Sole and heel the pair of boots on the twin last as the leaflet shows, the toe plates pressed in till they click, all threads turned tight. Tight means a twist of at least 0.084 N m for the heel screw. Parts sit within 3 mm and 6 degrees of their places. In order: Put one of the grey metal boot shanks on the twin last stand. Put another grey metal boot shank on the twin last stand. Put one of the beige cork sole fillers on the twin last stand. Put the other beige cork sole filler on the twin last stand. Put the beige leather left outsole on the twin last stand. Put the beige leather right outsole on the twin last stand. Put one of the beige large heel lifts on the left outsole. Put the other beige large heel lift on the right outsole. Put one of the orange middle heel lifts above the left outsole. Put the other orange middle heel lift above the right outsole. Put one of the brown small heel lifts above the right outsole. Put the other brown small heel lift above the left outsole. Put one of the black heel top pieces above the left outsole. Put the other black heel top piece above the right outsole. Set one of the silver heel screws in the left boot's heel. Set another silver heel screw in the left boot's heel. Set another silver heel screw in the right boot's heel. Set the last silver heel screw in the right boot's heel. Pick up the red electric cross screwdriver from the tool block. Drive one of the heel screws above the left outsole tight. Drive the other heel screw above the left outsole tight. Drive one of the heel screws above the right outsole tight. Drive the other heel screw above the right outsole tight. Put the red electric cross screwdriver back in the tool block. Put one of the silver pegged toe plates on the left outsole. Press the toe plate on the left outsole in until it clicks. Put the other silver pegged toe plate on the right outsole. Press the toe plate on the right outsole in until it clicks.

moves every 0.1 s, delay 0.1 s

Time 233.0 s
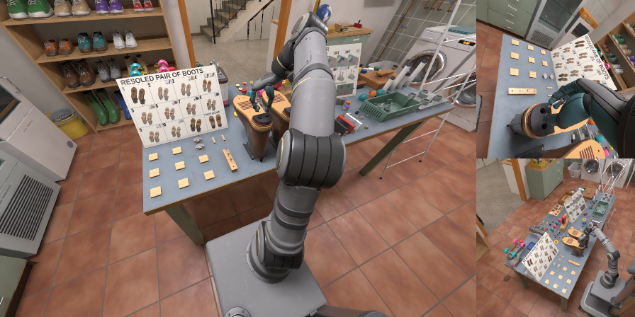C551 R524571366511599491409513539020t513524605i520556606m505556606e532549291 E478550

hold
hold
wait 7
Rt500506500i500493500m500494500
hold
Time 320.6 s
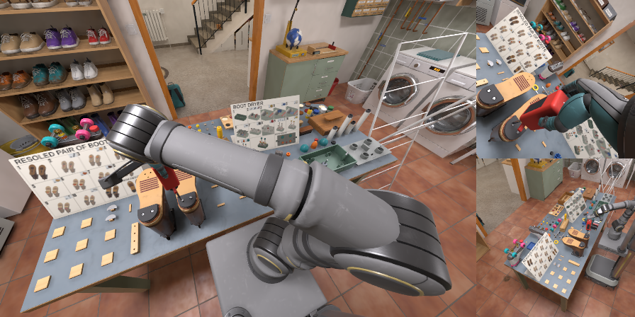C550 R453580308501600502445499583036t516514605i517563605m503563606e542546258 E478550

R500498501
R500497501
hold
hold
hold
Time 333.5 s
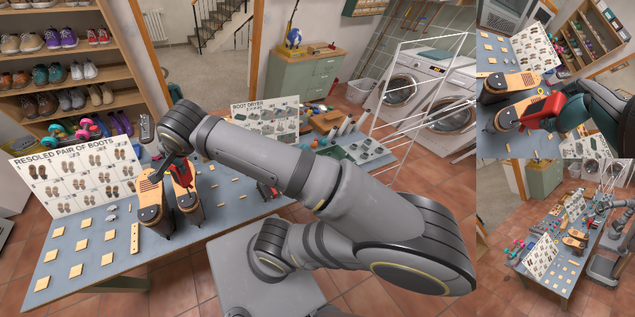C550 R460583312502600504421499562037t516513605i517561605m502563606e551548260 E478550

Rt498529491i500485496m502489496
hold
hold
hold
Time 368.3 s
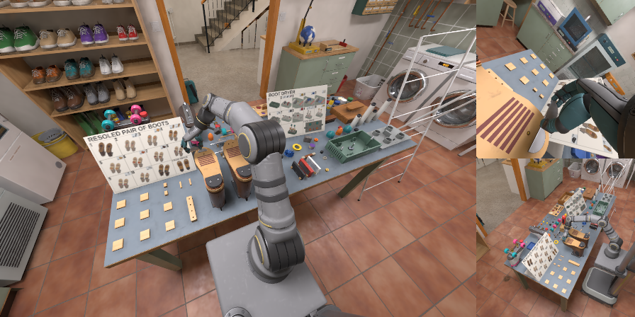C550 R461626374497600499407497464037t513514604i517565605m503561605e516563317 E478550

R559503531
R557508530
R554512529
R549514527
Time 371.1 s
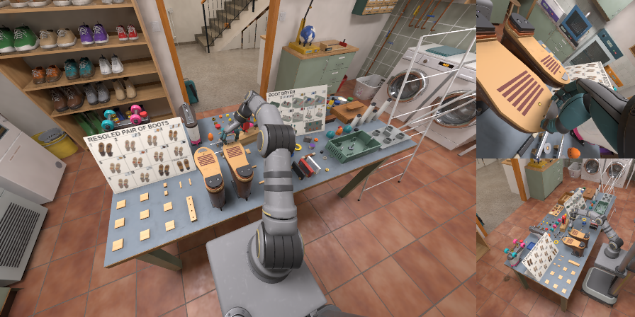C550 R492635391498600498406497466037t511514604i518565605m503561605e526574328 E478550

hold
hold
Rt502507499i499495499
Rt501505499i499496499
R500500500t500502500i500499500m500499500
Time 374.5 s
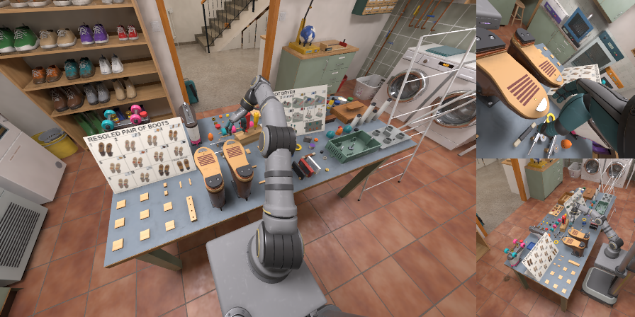C550 R500621395500600500407500464054t512506604i518573606m504573605e527577329 E478550

hold
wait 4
R500501501
hold
hold
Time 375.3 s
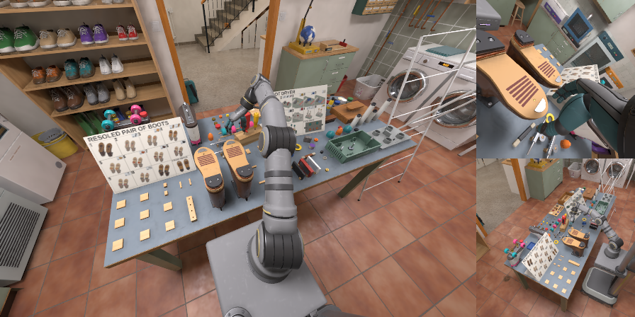C550 R500621395501600500407500464054t512506604i518573606m504573605e527577329 E478550

hold
hold
hold
hold
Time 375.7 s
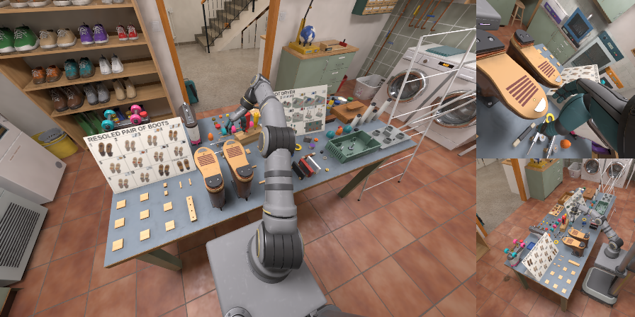C550 R500621395501600500407500464054t512506604i518573606m504573605e527577329 E478550

hold
hold
hold
hold
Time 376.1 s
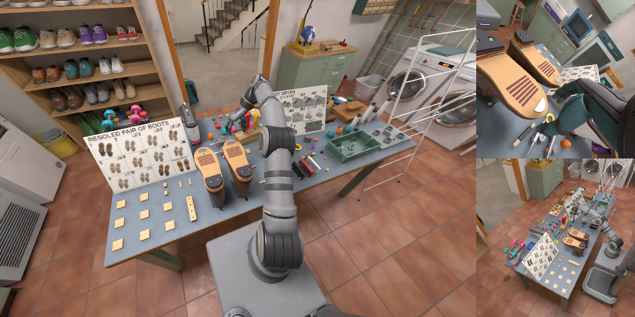C550 R500621395501600500407500464054t512506604i518573606m504573605e527577329 E478550

done
